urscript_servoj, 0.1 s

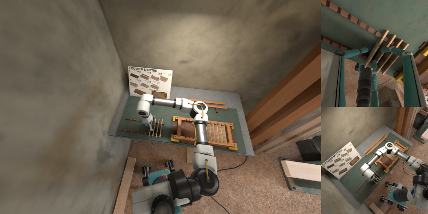R joints 90 24 -85 96 -94 98 2, 484 -9 76, -3 -7 -100, -35 -93 8, 46, tips 0 -29 199, 26 15 199, -26 15 200. Torso joints 289. Base. Camera 119 -19 998, 49 -11 -86, -21 -98 0
servoj([1.5709, 0.4265, -1.4813, 1.6786, -1.6428, 1.7138, 0.0345])
rq_move(188)
set_thumb([0.000, -0.029, 0.199])
set_index([0.026, 0.015, 0.199])
set_middle([-0.026, 0.015, 0.200])
set_torso([0.289])
set_base([0.000, 0.000, 0.0000])

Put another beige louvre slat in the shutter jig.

servoj([1.5667, 0.4247, -1.4858, 1.6772, -1.6473, 1.7118, 0.0348])
rq_move(187)
set_thumb([0.000, -0.030, 0.199])
set_middle([-0.025, 0.014, 0.200])
set_base([0.000, 0.000, -0.0002])
